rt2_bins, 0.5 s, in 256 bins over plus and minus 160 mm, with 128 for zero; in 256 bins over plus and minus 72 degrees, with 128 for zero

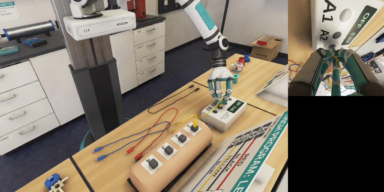R 647 361 92, 51 -31 -80, 69 -40 60, 10, tips 0 -14 149, 9 -3 147, 6 9 148, -8 12 149, -14 -1 151. Base. Camera 1012 -244 581, -71 40 -58, 52 85 -6

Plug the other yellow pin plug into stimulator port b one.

0 128 128 121 128 128 128 255 128 128 128 128 128 128 128 128 128 128 128 128 127 128 129 128 128 128
